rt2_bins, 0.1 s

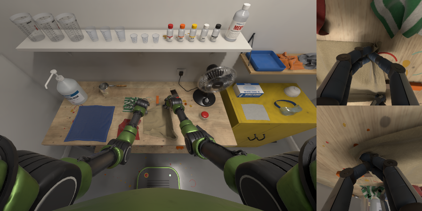R 666 -57 916, 13 34 -93, -99 13 -9, 0, tips 0 9 139, 12 -9 142, -12 -8 142. L 611 110 918, 0 0 -100, 100 1 0, 0, tips 0 7 145, 12 -3 147, -12 -4 147. Base. Head 0 58. Camera 103 0 1836, 53 0 -85, 0 -100 0

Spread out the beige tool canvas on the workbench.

0 129 124 128 128 128 128 255 128 128 128 128 128 128 128 128 128 128 128 128 128 128 128 255 128 128 128 128 128 128 128 128 128 128 128 128 128 128
